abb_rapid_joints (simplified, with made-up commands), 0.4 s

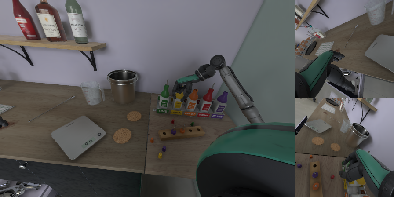R joints -6 61 45 105 92 -94 -19, 386 -460 185, -5 17 -98, 91 41 2, 11, tips 15 28 125, 15 66 125, 6 43 74, -10 40 66, -21 39 59. L joints 47 21 -15 104 22 -102 19, 572 207 153, 0 0 -100, -100 0 0, 96, tips 15 12 123, 21 -106 124, 4 -106 125, -13 -107 122, -28 -104 102. Torso joints 261. Base. Head -36 29. Camera 122 -53 474, 66 -51 -56, -58 -81 6
T_ROB_R: MoveAbsJ [-5.6,61.1,45.2,104.9,92.1,-94.1,-19.3], v10, fine, tool0;
T_ROB_R: g_MoveTo 11.4;
T_ROB_R: Set_thumb [15.2,28.1,124.6];
T_ROB_R: Set_index [15.4,65.6,125.2];
T_ROB_R: Set_middle [6.2,43.5,74.1];
T_ROB_R: Set_ring [-10.0,40.4,66.1];
T_ROB_R: Set_little [-21.4,38.7,59.5];
T_ROB_L: MoveAbsJ [46.6,20.9,-14.7,104.4,21.6,-101.7,19.0], v10, fine, tool0;
T_ROB_L: g_MoveTo 96.0;
T_ROB_L: Set_thumb [15.0,12.0,123.1];
T_ROB_L: Set_index [21.1,-105.7,124.2];
T_ROB_L: Set_middle [4.0,-106.2,125.3];
T_ROB_L: Set_ring [-12.6,-106.9,121.5];
T_ROB_L: Set_little [-28.1,-104.4,102.2];
Set_torso [261.2];
Set_base [0.0,0.0,0.0];
Set_head [-35.7,28.9];

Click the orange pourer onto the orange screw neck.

T_ROB_R: MoveAbsJ [-17.0,44.0,55.4,116.8,88.7,-100.2,-27.0], v300, fine, tool0;
T_ROB_R: Set_thumb [14.9,27.6,124.0];
T_ROB_R: Set_index [14.9,65.9,125.3];
T_ROB_R: Set_middle [6.1,43.5,74.2];
T_ROB_R: Set_ring [-10.0,40.4,66.3];
T_ROB_R: Set_little [-21.2,38.7,59.5];
Set_base [-0.1,-0.1,0.0];
